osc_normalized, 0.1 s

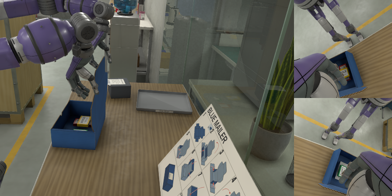R 616 -162 258, 50 5 -86, -82 33 -46, 35, tips 15 22 124, 21 72 126, 4 71 125, -13 72 122. L 619 163 256, 50 -6 -86, 83 32 46, 35, tips 15 -22 124, 21 -72 125, 4 -72 125, -12 -73 122. Base. Camera 778 -978 636, 3 90 -42, 100 0 8

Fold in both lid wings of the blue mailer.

[0.001, 0.000, -0.022, 0.000, 0.000, 0.000, 0.27, 0.000, 0.000, 0.000, 0.000, 0.000, 0.000, 0.000, 0.000, 0.000, 0.000, 0.000, 0.000, 0.003, -0.001, -0.019, 0.000, 0.000, -0.007, 0.28, 0.000, 0.000, 0.000, 0.000, 0.000, 0.000, 0.000, 0.000, 0.000, 0.000, 0.000, 0.000, 0.000, 0.000, 0.000]
